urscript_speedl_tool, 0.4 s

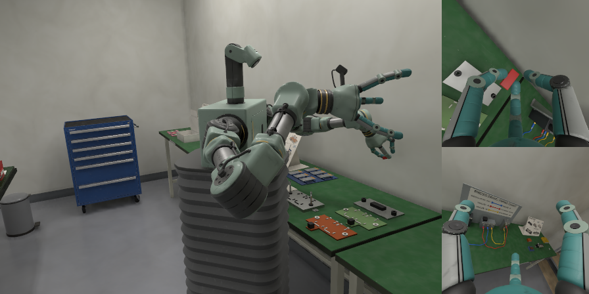R 406 117 809, 100 7 -4, -4 -3 -100, 142, tips 0 -82 147, 71 41 147, -71 41 147. L 746 454 1493, 63 76 15, 74 -65 18, 22, tips 0 25 146, 22 -11 149, -6 -4 146. Base. Camera 1504, -1 24 97, 100 6 0

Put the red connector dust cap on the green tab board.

speedl(in_tool([-0.002, 0.007, 0.001, 0.00, 0.00, 0.00]), a=5) # right
rq_move(0) # right
set_thumb([0.000, 0.000, 0.000]) # right
set_index([0.000, 0.000, 0.000]) # right
set_middle([0.000, 0.000, 0.000]) # right
speedl(in_tool([-0.005, -0.001, -0.003, 0.00, 0.00, 0.00]), a=5) # left
rq_move(241) # left
set_thumb([0.000, 0.000, 0.000]) # left
set_index([0.000, 0.000, 0.000]) # left
set_middle([0.000, 0.000, 0.000]) # left
set_base([-0.021, 0.021, 0.021])
